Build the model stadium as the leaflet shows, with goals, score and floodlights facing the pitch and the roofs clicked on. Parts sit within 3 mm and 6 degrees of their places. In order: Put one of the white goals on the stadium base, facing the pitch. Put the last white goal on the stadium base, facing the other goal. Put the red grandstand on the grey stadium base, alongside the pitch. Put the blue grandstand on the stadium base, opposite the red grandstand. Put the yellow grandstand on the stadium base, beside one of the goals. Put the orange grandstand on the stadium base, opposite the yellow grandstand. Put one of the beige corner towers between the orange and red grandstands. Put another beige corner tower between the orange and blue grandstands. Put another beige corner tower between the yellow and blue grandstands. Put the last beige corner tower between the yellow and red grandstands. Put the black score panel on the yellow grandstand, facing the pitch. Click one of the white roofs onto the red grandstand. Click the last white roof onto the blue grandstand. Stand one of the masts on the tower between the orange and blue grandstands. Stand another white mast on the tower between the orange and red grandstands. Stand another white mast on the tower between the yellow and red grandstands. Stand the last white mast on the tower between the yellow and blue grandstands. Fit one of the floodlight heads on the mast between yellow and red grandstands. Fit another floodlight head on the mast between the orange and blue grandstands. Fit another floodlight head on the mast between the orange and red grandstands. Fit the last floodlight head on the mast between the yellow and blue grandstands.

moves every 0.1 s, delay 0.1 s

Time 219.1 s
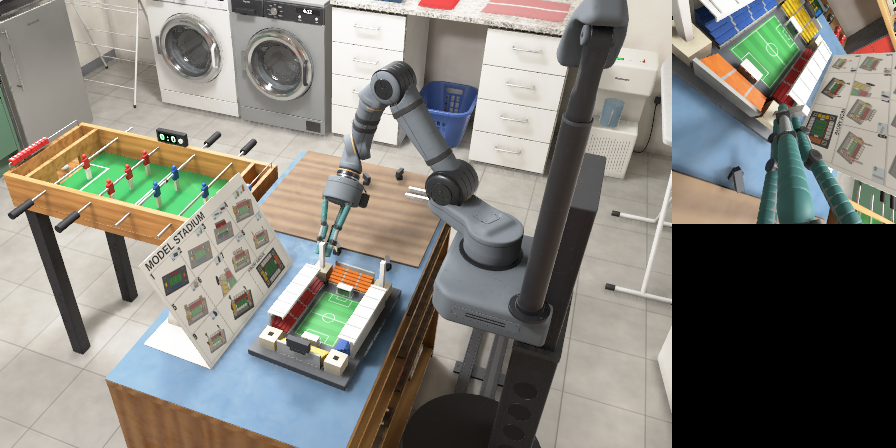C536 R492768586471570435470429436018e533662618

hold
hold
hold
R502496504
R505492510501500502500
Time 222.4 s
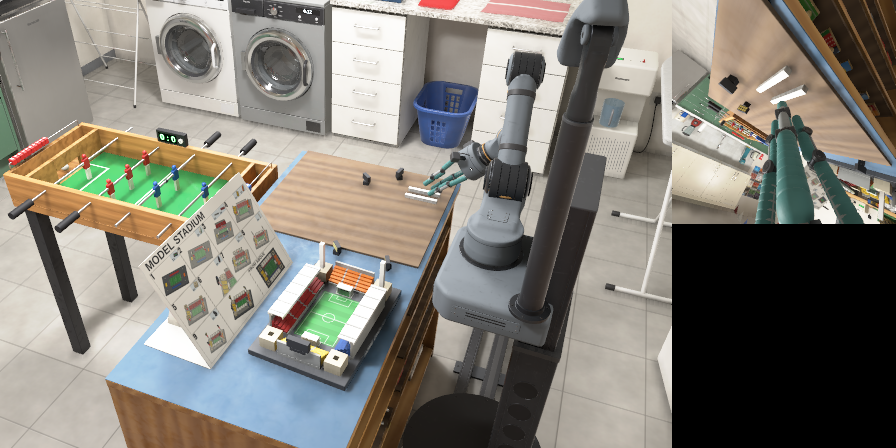C536 R575774673434571525565571472025e619664642

R501504501
hold
hold
hold
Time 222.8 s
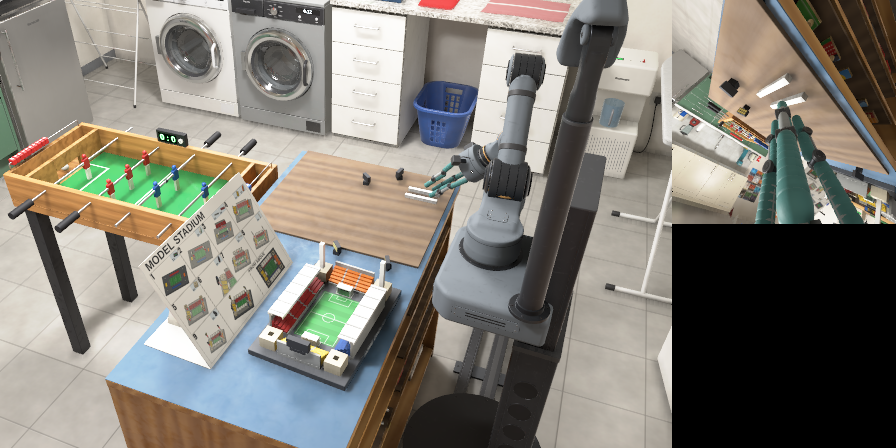C536 R576776674435571526566570473025e620666643

hold
R500502501
R500505501
R500509501
R499512500
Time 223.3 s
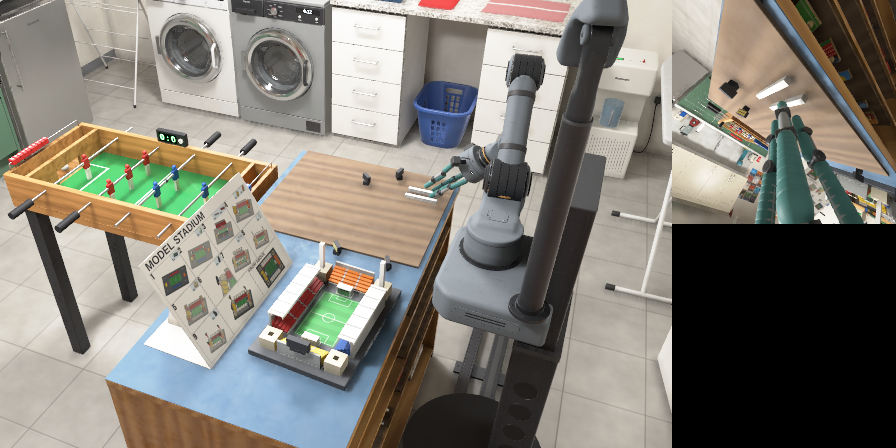C536 R576777674435571526566570473025e620666644

R499514500
R500513500501501500500
R500510500
R500506500500500500500
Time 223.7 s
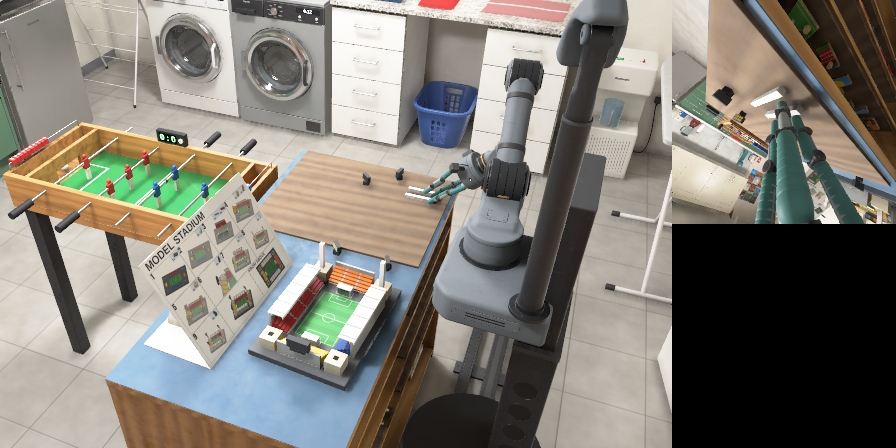C536 R575783674435571527565571473025e622671648

hold
hold
R500502500
R500502500500500500485
hold
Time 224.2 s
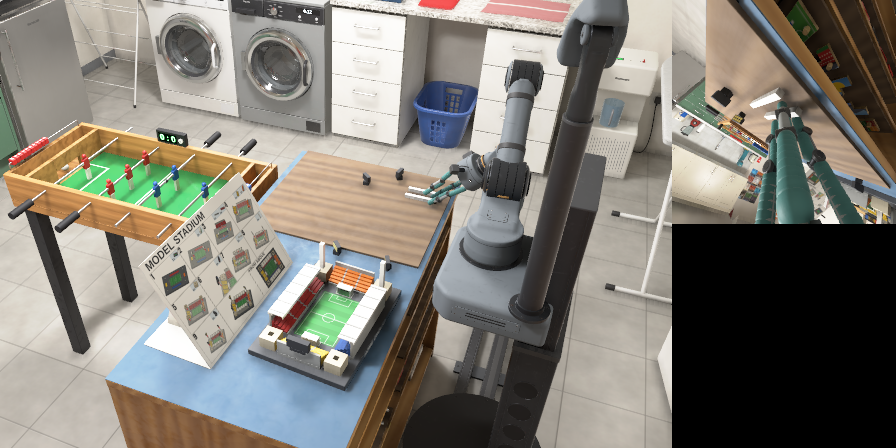C536 R575783674434570527565571474024e622672649

hold
hold
hold
hold
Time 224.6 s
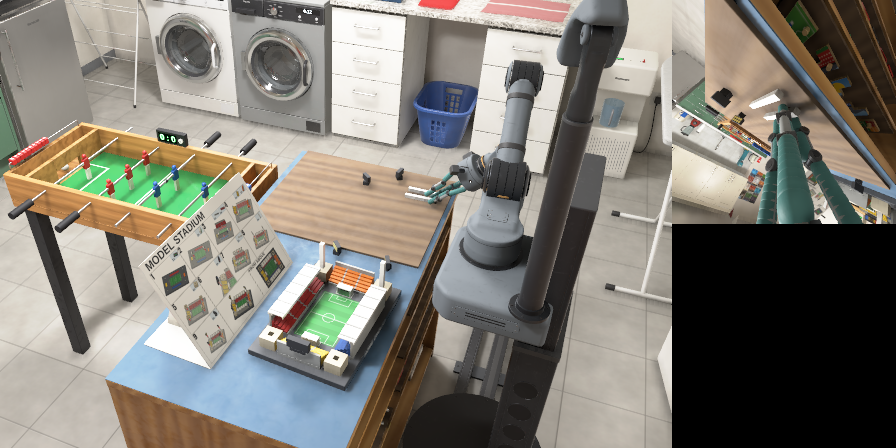C536 R575784674434570527565571474015e622673649

hold
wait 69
R499495499499500500500
R496489496498500500500
R486483490495501501500
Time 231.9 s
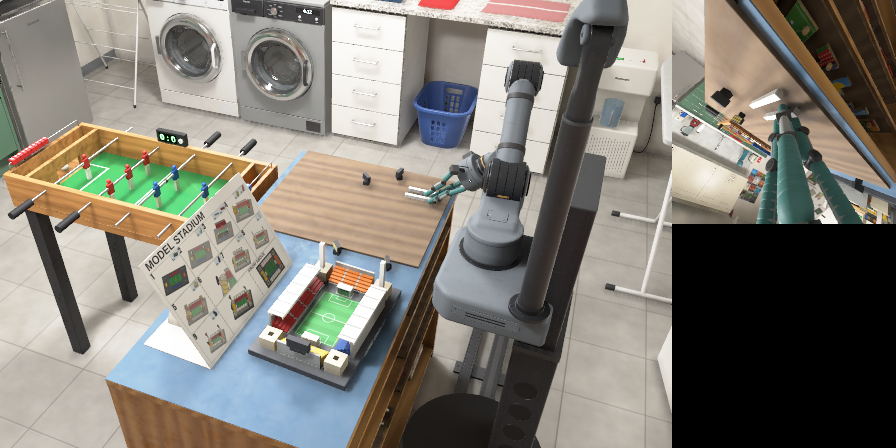C536 R575783674434570527565571473015e622672649

R476481482491502503500
R466482476487503504500
R460484471484504505500
R461487471484504504500
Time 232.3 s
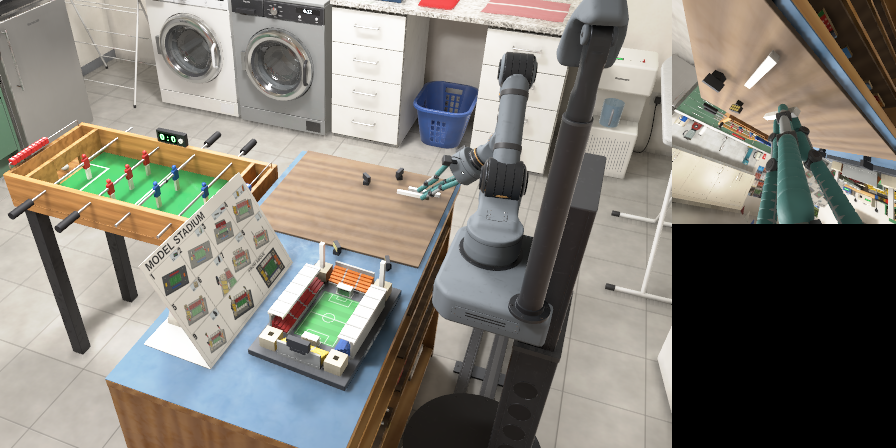C536 R566775667433571520562569462015e613664644

R465489473485503503500e477491488
R465490473485503503500e479493485
R462488468483504503500e477492481
R459487465482505502500e475491480
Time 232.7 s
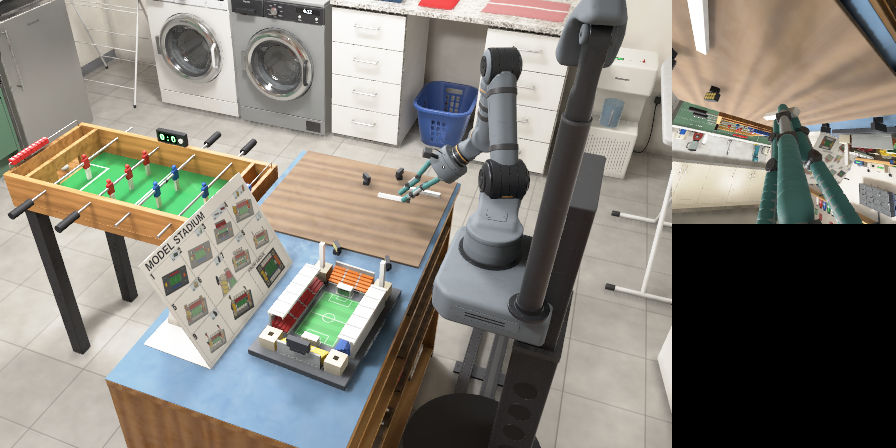C536 R550770656431572508556561444015e602660638

R458487465482505500500e474492480
R459488465482505500500e476492479
R460488465483505499500e477494479
R461488463483505498500e479495479
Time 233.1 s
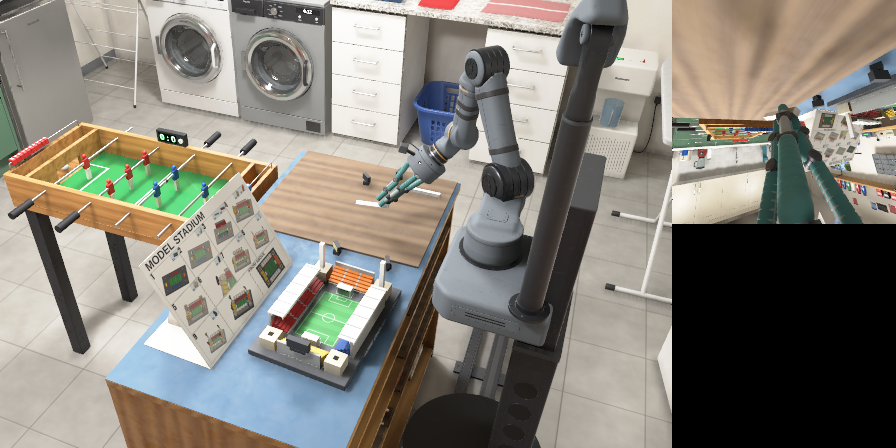C536 R532765641431572494551543426015e591656629

R462488462483505497500e480496480
R463488461483506497500e483497480
R464488460483506496500e484498481
R465488459483506495500e485499482
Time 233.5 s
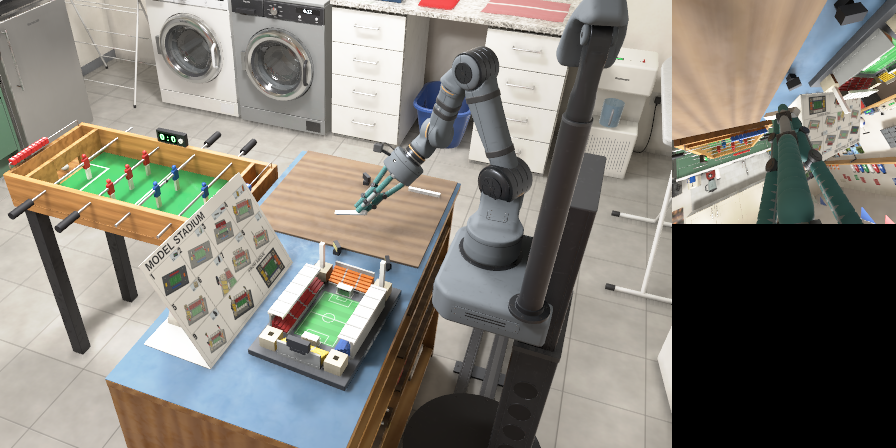C536 R515760624433572482546521414015e582653620

R465489459483506495500e484500484
R466489458483507494500e481499485
R469489457484507493500
R471489456485507492500
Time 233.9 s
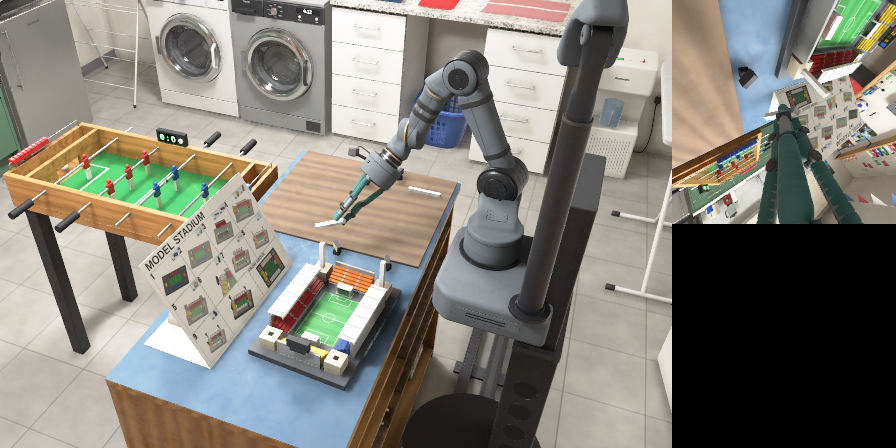C536 R500755607437571470538495408015e574653612

R472489455485507492500
R472490454485507491500
R473490453485507490500
R475490452485506489500
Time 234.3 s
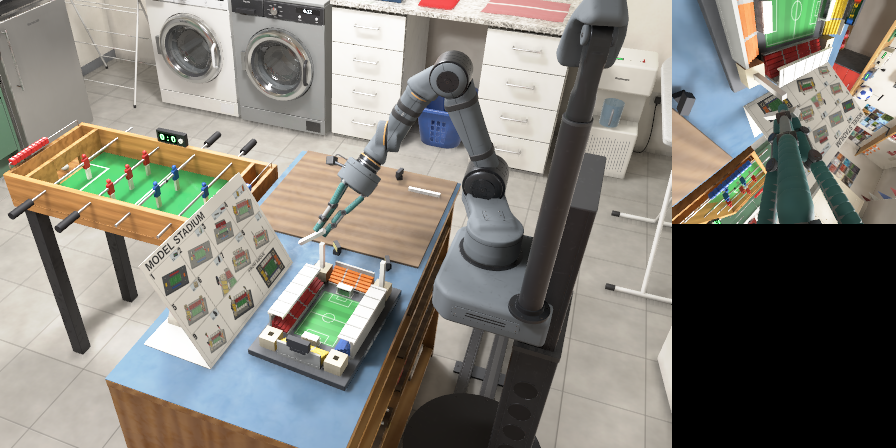C536 R488751587442571461526471408015e564651606

R476490451486507489500
R478490451486507488500
R480490450487507487500
R481491450487507487500
